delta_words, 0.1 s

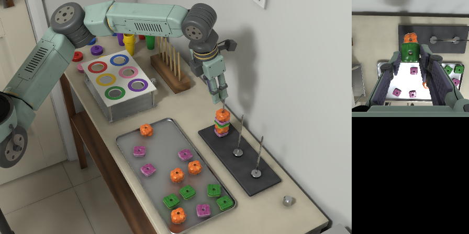R 102 842 958, 21 97 12, 49 0 -87, 34. Base. Camera 1049, 0 70 71, 100 1 0

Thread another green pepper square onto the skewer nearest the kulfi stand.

R right 16 down 2 away 9 tipaway 0 close 3 B500500500
